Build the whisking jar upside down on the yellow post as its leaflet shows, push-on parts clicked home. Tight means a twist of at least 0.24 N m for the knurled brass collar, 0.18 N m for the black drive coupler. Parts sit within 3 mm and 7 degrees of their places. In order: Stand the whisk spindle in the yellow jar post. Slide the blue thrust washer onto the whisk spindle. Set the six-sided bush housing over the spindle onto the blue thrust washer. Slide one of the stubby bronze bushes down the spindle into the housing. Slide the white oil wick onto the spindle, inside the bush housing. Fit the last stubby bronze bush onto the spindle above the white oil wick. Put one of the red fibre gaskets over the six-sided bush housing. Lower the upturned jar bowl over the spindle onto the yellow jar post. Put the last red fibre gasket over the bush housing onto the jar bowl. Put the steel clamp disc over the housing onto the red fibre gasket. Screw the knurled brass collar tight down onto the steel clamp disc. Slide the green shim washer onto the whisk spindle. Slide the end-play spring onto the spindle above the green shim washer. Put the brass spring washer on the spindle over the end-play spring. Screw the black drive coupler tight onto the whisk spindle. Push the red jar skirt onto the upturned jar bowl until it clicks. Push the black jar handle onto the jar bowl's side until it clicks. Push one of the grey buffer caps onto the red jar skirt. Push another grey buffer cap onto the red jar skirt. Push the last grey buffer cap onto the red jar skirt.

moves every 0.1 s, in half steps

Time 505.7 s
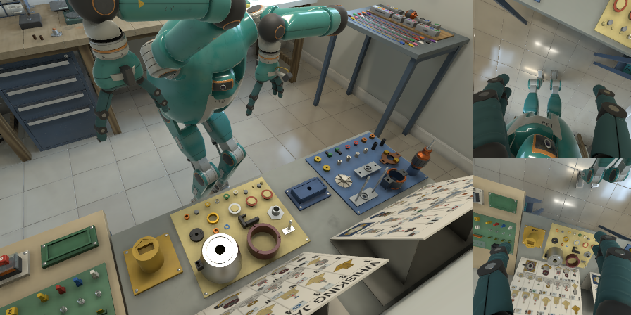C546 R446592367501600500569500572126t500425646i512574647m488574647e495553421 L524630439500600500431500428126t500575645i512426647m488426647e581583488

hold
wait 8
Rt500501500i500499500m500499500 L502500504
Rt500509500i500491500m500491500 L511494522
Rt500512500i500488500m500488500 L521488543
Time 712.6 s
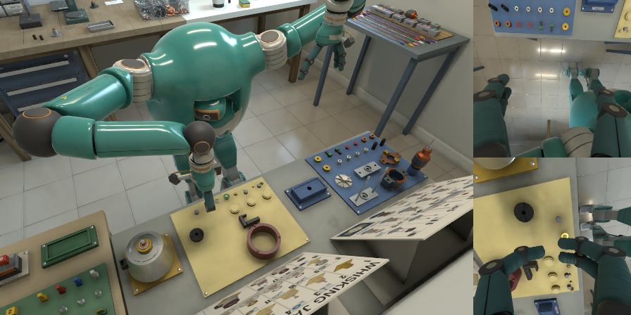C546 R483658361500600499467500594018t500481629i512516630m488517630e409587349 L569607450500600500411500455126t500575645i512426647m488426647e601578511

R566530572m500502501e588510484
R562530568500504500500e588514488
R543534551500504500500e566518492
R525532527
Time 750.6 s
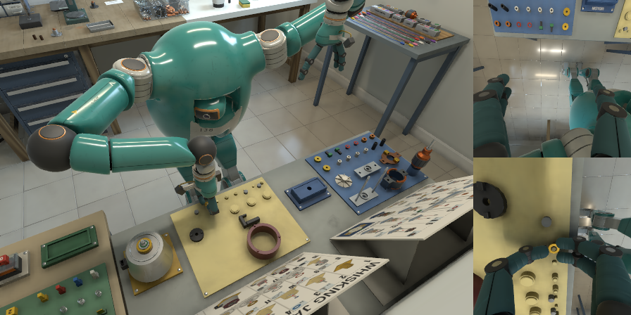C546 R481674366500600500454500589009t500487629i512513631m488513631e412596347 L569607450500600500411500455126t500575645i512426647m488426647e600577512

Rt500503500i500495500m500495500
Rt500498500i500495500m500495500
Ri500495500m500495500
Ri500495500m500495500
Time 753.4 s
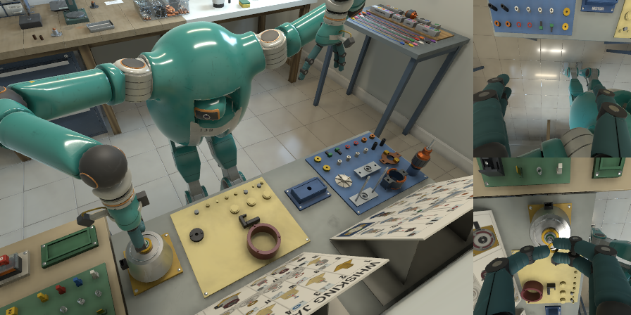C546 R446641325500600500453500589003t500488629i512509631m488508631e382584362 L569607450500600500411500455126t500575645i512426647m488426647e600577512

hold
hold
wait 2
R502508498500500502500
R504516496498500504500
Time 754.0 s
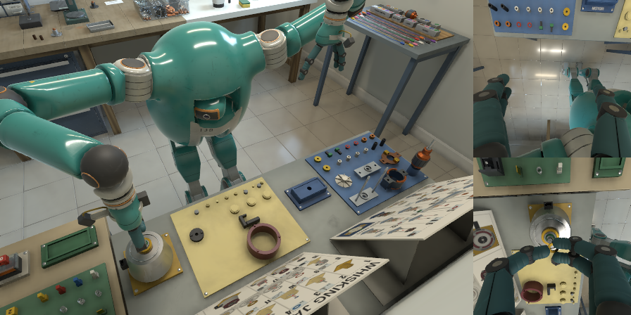C546 R447642325500600500454500589003t500488629i512509631m488508631e383584362 L569607450500600500411500455126t500575645i512426647m488426647e600577512

R506520494498500504500
R506518496498500504500
R504512498
R502508500
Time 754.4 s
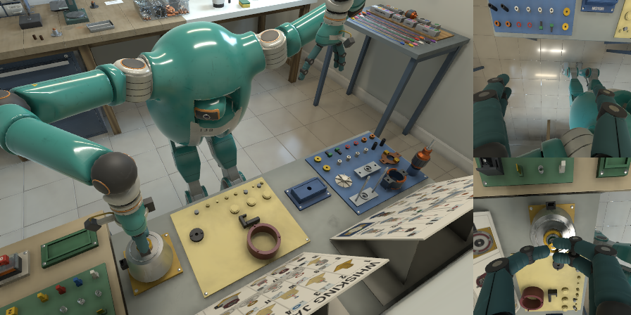C546 R448646324497600499454500589003t500488629i512509631m488508631e385585360 L569607450500600500411500455126t500575645i512426647m488426647e600577512

R500510500
R498512500
R498512500
R500510500
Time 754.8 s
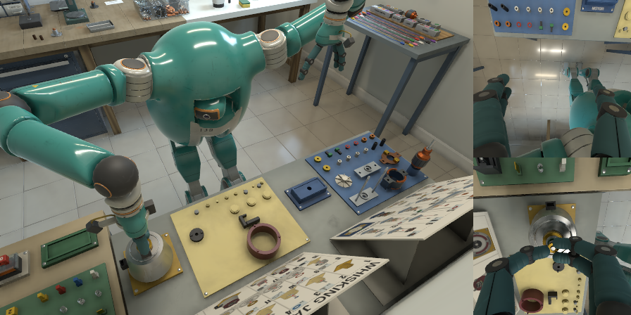C546 R448648324497600499454500589003t500488629i512509631m488508631e385586360 L569607450500600500411500455126t500575645i512426647m488426647e600577512

R500506500t500500499i500500499m500501500
Rt500496500i500505499m500506500
Rt500494500i500508499m500509500
R500500500t500494500i500508500m500509500
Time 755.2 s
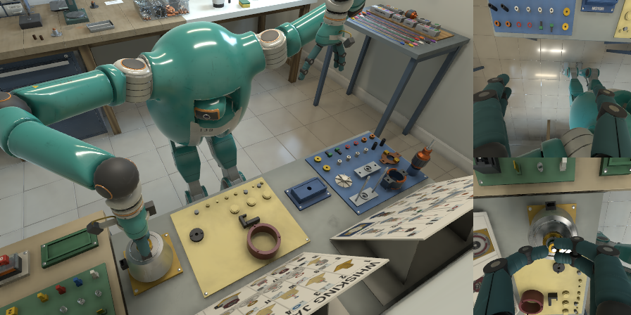C546 R448649324497600499454500589007t500486629i512511630m488510630e385586360 L569607450500600500411500455126t500575645i512426647m488426647e600577512

Ri500506500m500507500
Rm500503500
Ri500501500
hold
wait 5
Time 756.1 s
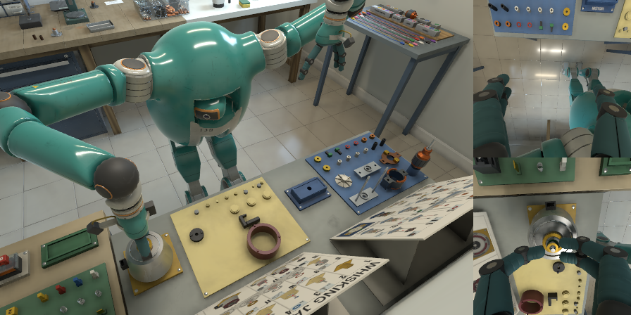C546 R448649324497600499454500589019t500481629i512518630m488518630e385586360 L569607450500600500411500455126t500575645i512426647m488426647e600577512

R502480500
R506464504t500496500i500504500m500504500
R527476519t500487500i500512500m500512500
R549502535500500498500i500512500m500512500e526492487
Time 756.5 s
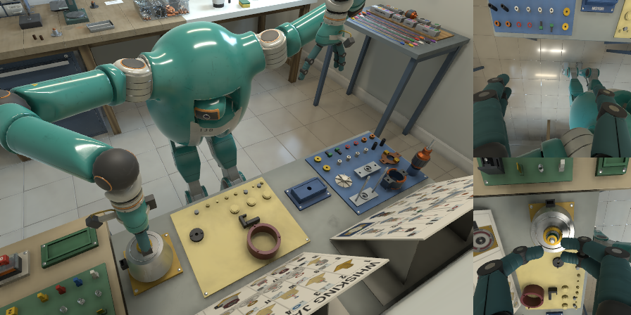C546 R450644325497600499454500589027t500477629i512521631m488521631e386585360 L569607450500600500411500455126t500575645i512426647m488426647e600577512

R563526544
R565544546502502498500
R563556544502502498500t500499501
R559562542502500496500
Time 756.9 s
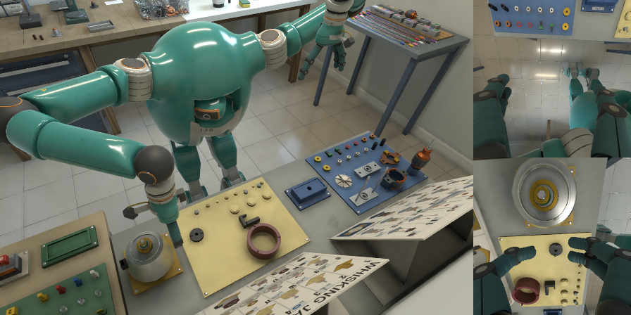C546 R464652334498600499455500589044t500469629i512530631m488530631e394586355 L569607450500600500411500455126t500575645i512426647m488426647e600577512

R555566541
R549564535
R533554525500500498500
R516542514
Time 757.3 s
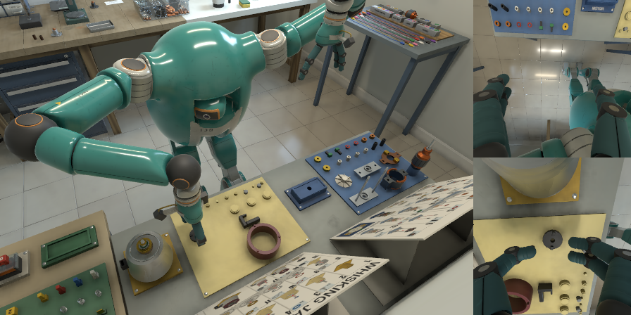C546 R474666342499600500454500589044t500469630i512530631m488530631e402592350 L569607450500600500411500455126t500575645i512426647m488426647e600577512

R506524504
hold
hold
hold
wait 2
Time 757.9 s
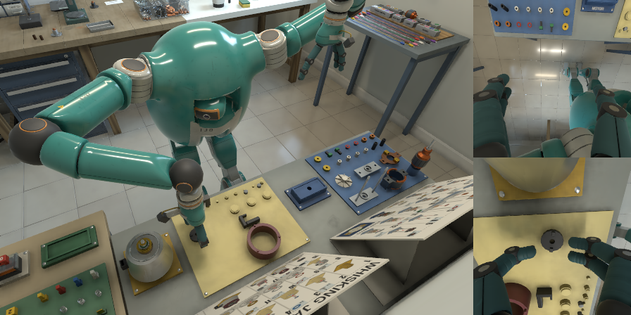C546 R475669342500600500454500589044t500469630i512530631m488530631e403594350 L569607450500600500411500455126t500575645i512426647m488426647e600577512

hold
R500516498
R500530496e504504498
R500536496e504506498
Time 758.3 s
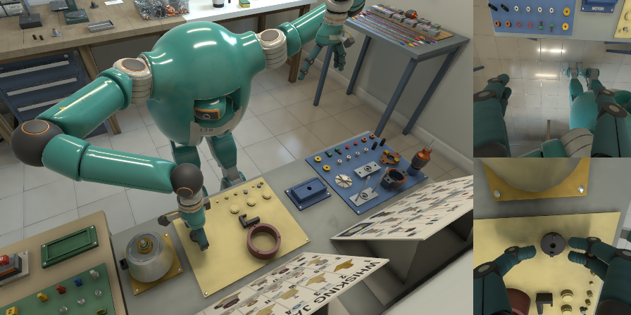C546 R474673341500600500454500589044t500469630i512530631m488530631e403595349 L569607450500600500411500455126t500575645i512426647m488426647e600577512

R500530498e504512498 Le500502500
R500520502
hold
hold
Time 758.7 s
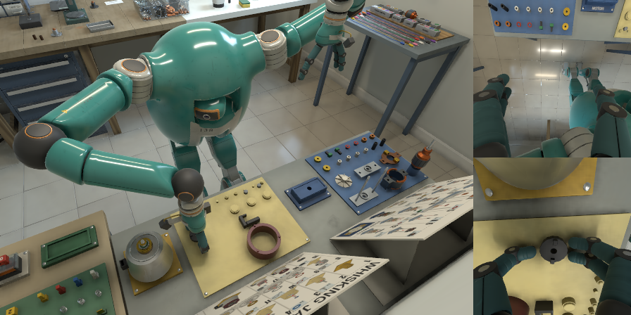C546 R475676341500600500454500589044t500469630i512530630m488530630e404596349 L569607450500600500411500455126t500575645i512426647m488426647e600577512

hold
Rt500505500i500496501m500496501
Rt500506500
Ri500495500m500495500
Rt500503500i500495500m500495500
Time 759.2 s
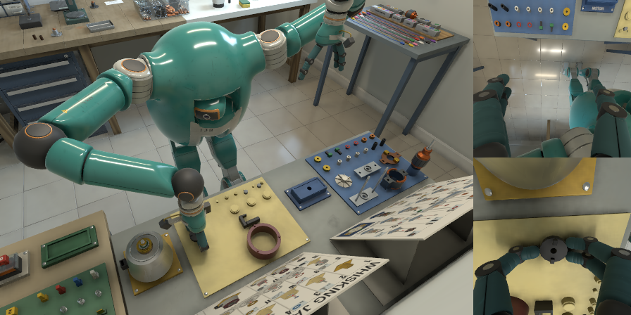C546 R475676342500600500454500589036t500474630i512527631m488527631e404596349 L569607450500600500411500455126t500575645i512426647m488426647e600577512

R500502498t500502500i500495500m500495500
Rt500497500i500499500m500495500
Rt500498500m500499500
Rt500501498i500498499m500499499
Rt500505498i500497499m500499499
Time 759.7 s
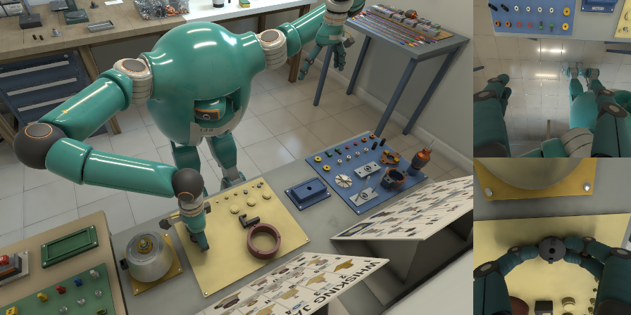C546 R475676341500600500454500589034t500473629i512524630m488523630e404596349 L569607450500600500411500455126t500575645i512426647m488426647e600577512

Rm500498499
Rt500505499i500496499m500496499
Ri500495499
R500502500
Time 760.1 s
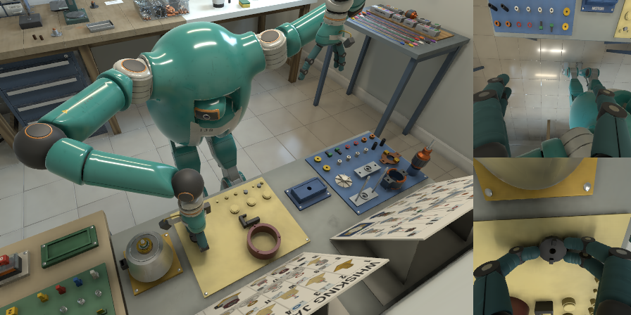C546 R475676341500600500454500589031t500475629i512524630m488523630e404596349 L569607450500600500411500455126t500575645i512426647m488426647e600577512

Rt500505499
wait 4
R500492500
R498478498500496500500
R490452492500478500500
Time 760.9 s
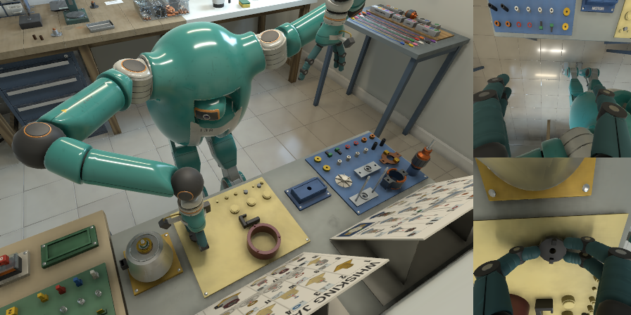C546 R474674341500600500453500588031t500475629i512523630m488523630e404595349 L569607450500600500411500455126t500575645i512426647m488426647e600577512

R478430487502454500500
R467414479500432500500
R461410473500416500500
R457424471500408500500
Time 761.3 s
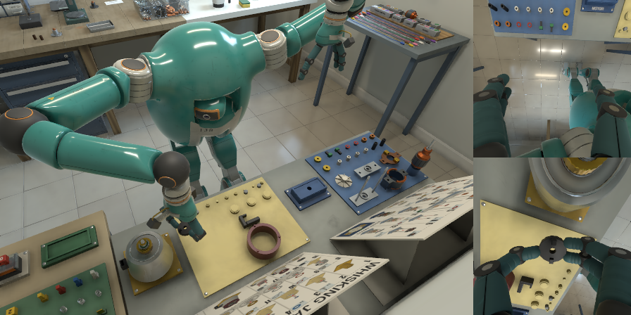C546 R468657337500600500419501559031t500475629i512523630m488523630e396589353 L569607450500600500411500455126t500575645i512426647m488426647e600577512

R457444469502408502500e468478519
R459452471502412502500
R461452473500414500500
R459464473500410500500
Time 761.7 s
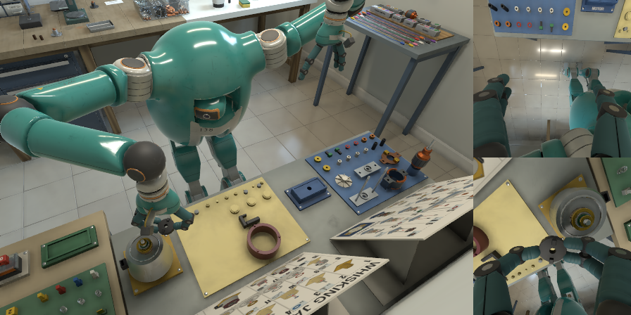C546 R459645331500600500400500497031t500475629i512523630m488523630e390585357 L569607450500600500411500455126t500575645i512426647m488426647e600577512

R457476471500408500500
R457486471502408500500
R459490473500412500500
R469504479500430500500e486496510
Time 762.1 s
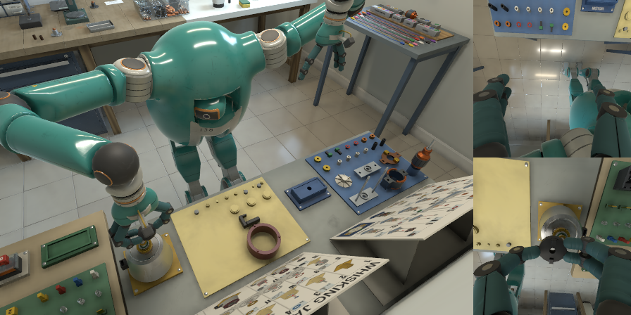C546 R450641326500600500423501436031t500475629i512523630m488523630e384586360 L569607450500600500411500455126t500575645i512426647m488426647e600577512

R482516486500454502500
R492514494500478502500
R496506498500492500500
hold
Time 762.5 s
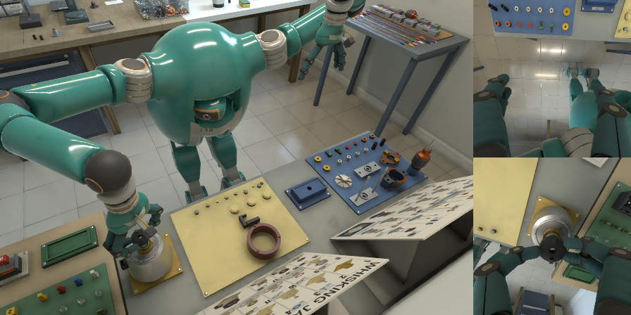C546 R447644324500600501439500421031t500475629i512523630m488523630e384585361 L569607450500600500411500455126t500575645i512426647m488426647e600577512

hold
hold
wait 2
R500504500
R500510500
